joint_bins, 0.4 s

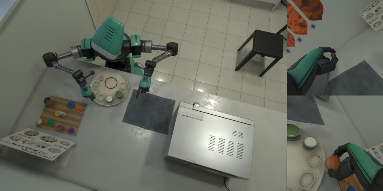R joints 142 72 -94 127 89 -72 37, 525 -183 112, 0 1 -100, 93 37 1, 43, tips 16 17 124, 23 75 125, 6 74 125, -10 43 56, -22 42 51. L joints 139 77 -81 121 83 -56 30, 589 212 237, 43 -17 -88, -82 33 -47, 0, tips 33 -78 95, 29 -110 121, 5 -40 64, -10 -38 59, -22 -38 54. Torso joints 52. Base. Camera 1110 189 1522, -36 3 -93, 9 100 0

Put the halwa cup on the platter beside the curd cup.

118 118 115 140 118 156 121 74 127 128 128 128 128 128 128 128 128 128 128 128 128 128 128 128 128 128 128 128 128 128 0 128 128 128 128 128 128 128 128 128 128 128 128 128 128 128 128 128 128 128
